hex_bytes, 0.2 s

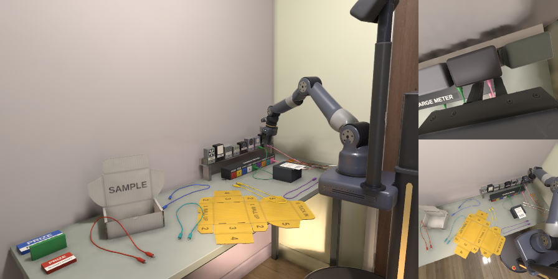R 355 435 1879, -17 97 16, 71 1 70, 24. Base. Camera 549, -1 20 98, 100 4 0

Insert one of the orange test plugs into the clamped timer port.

7FB8067F3800800800C20800800800
